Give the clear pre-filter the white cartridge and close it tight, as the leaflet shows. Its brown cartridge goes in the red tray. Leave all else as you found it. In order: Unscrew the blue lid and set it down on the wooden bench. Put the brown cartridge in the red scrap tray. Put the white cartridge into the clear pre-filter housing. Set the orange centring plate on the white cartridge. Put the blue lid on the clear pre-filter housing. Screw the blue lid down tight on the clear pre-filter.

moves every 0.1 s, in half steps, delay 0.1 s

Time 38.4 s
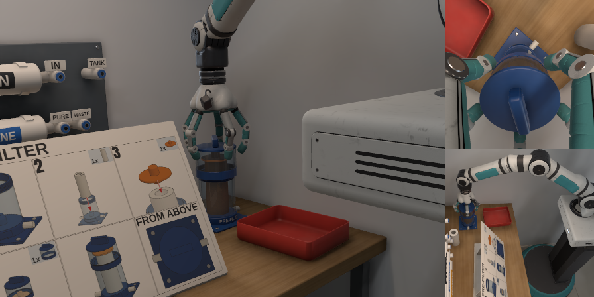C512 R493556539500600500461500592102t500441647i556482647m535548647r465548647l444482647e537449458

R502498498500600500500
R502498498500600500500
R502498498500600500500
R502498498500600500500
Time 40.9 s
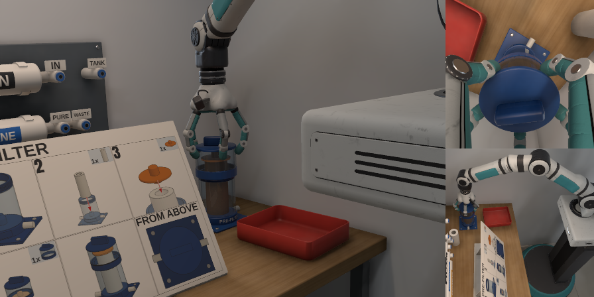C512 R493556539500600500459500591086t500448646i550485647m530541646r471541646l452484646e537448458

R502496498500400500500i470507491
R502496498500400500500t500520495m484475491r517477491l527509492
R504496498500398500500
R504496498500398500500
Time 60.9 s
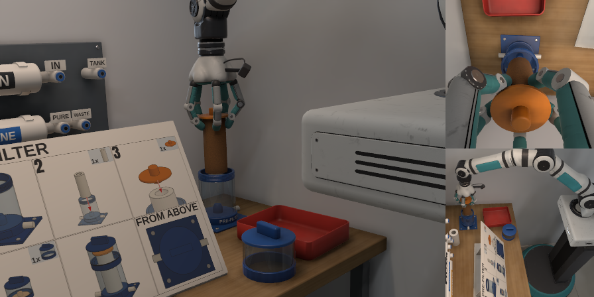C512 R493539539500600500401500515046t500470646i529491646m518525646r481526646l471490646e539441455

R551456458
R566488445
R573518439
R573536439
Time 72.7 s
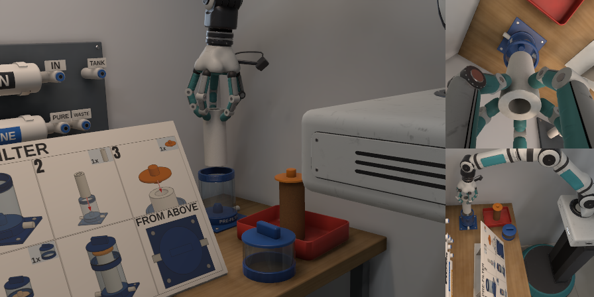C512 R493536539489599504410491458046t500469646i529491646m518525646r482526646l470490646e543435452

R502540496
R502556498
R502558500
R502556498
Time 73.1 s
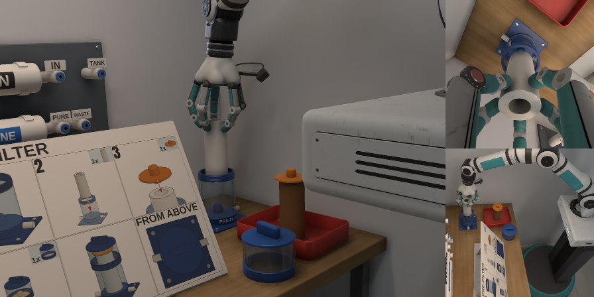C512 R493543539489599504410492458046t500469646i529491646m518525646r481526646l470490646e542438454

R502550498
R502538498
R502526498
R502520498
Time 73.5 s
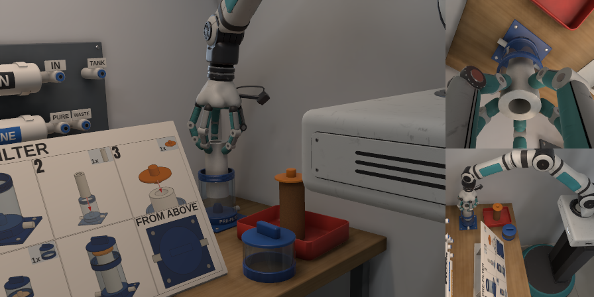C512 R493555539489599504410492458046t500469646i529491646m518525646r481526646l470490646e541443456

R502518498
R502514498
R502512498
R500512498
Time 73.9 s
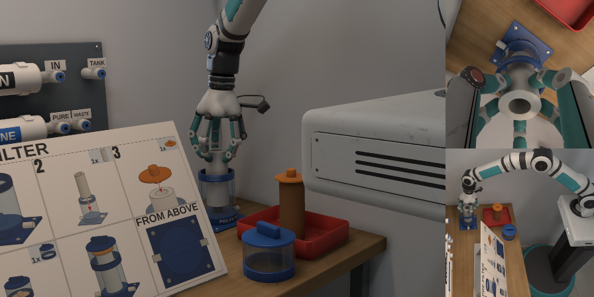C512 R493559539489599504410492458046t500469646i529491646m518525646r481526646l470490646e540445458

R500512498
R502510498
R502506498
R502506498
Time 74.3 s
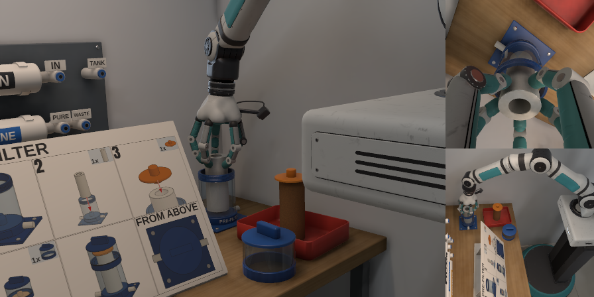C512 R493562538489599504410492458046t500469646i529491646m518525646r481526646l470490646e540446458

R502506500
R502504500
R502500498i484505493m489487493l516507493
hold
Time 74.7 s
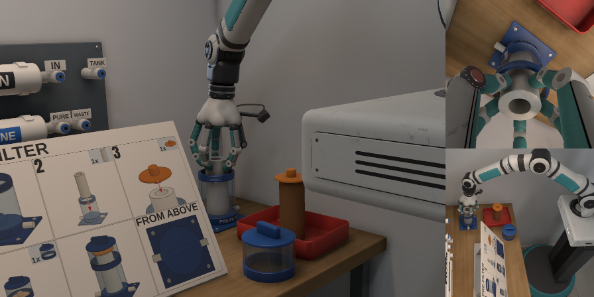C512 R493564539489599504410492458046t500469646i529491646m518525646r481526646l471490646e539447459

hold
R502498498500502500500t500509496i488504495m491490495r508489495l512505495
Rt500503499i496501499m497497499r503496499l504502499
R502498498500502500500t500499500i501500500m501500500r499500500l499500500
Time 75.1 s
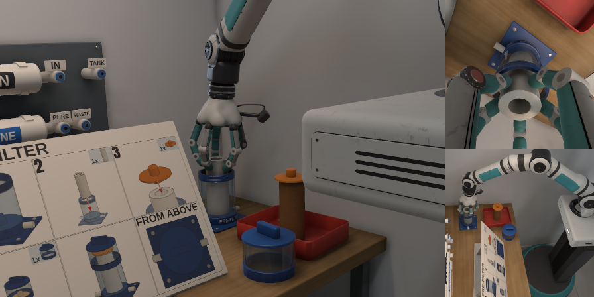C512 R493564538489599504409492459047t500469646i529491646m518526646r481526646l470490646e539447459

R502498498500502500500
R500500500500504500500t500499500m500501500r500500499
R500496500i501500500m500501500r500501500l499500500
R502476498t500497500i503499500m501502500r499502500l497499500
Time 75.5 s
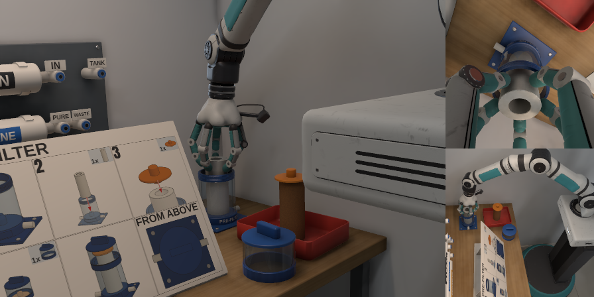C512 R493564539489599504408492461050t500467646i531490646m519527646r480527646l469490646e539447459

R504454496t500495500i506498500m503505500r497504500l495498500
R506438494t500495500i505498500m503504500r497504500
R513436489r498502500
R539456467498500496500
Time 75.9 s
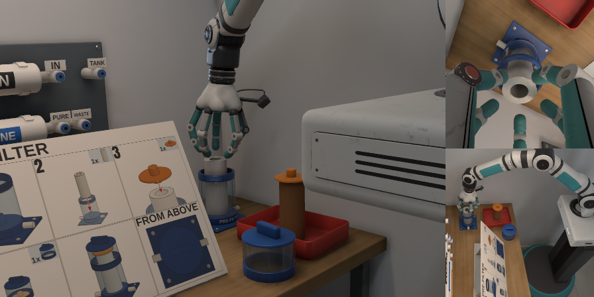C512 R494554538489599504408492461060t500462646i536488646m522531646r478531646l464488646e541442456

R566480445496498494500t500499500
R577494433496498494500
R579500434498498494500
R579504434498498494500
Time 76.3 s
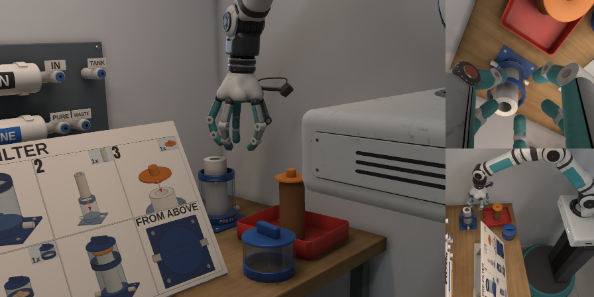C512 R508550526493600503408495460062t500461646i537488646m522532646r477531646l464488646e546430449

R577506433496498494500
R575508435496498494500
R573508439496498494500
R558506452496498494500
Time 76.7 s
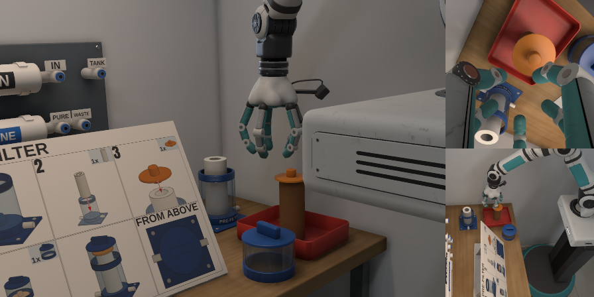C512 R525552512497600501409498459062t500461646i537488646m522532646r477531646l464488646e553421442

R539502467
R519500483
R506500494500500498500
hold
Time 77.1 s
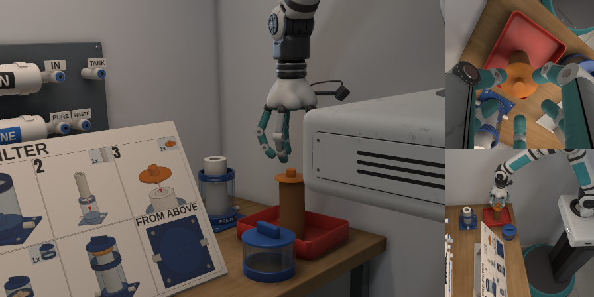C512 R532553506499600500409499458062t500461646i537488646m522532646r477531646l464488646e557417439

hold
R500516500t500501500i499500500m500499500r501499500l501500500
R500532500t500505500i496501500m498496500r503496500l504502500
R500538500t500508500i493503500m496493500r505494500l507503500
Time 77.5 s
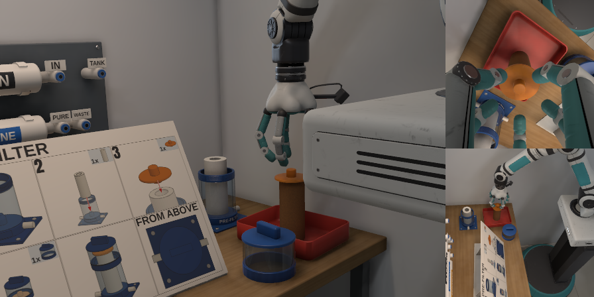C512 R532556506500600500409500458060t500462646i537488646m522531646r478531646l464488646e556418440

R500534500t500510500i490503500m494492500r506492500l509503500
R500520498t500505500i495502500m497496500r503496500l505501500
Rt500504499i494502498m496495498r503495498l506502498
Rt500501500i499500500m499500500r500499500l500500501
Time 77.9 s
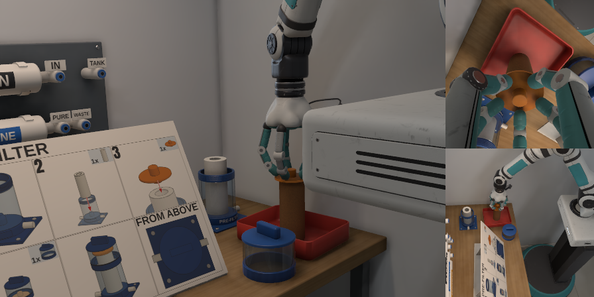C512 R532562506500600500409500458043t500471646i528491646m518524646r483524646l472491646e555421444

Rt500504501i497501501m498497501r502497501l503501501
R502498500t500503501l503501501
Rt500502499i497501499m498497499r502498499l504501499
Rt500502500i499500500m499499500r501499500l501501500
